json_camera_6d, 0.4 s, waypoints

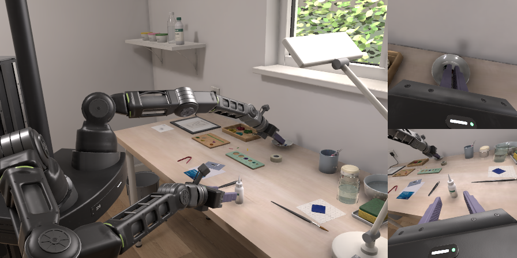R 94 202 1112, 57 12 82, 80 17 -58, 58. L 409 55 1664, 70 48 54, 46 27 -84, 7. Camera 636, -3 -94 -33
{"right": {"position": [0.094, 0.202, 1.112], "rotation": [0.208, -0.978, -0.005, 0.798, 0.172, -0.578], "gripper": 0.058}, "left": {"position": [0.409, 0.055, 1.664], "rotation": [0.548, -0.836, 0.031, 0.464, 0.273, -0.842], "gripper": 0.007}}

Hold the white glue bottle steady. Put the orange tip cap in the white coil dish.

{"right": {"position": [0.094, 0.202, 1.112], "rotation": [0.207, -0.978, -0.006, 0.798, 0.172, -0.578], "gripper": 0.058}, "left": {"position": [0.409, 0.057, 1.665], "rotation": [0.546, -0.837, 0.030, 0.464, 0.272, -0.843], "gripper": 0.007}}
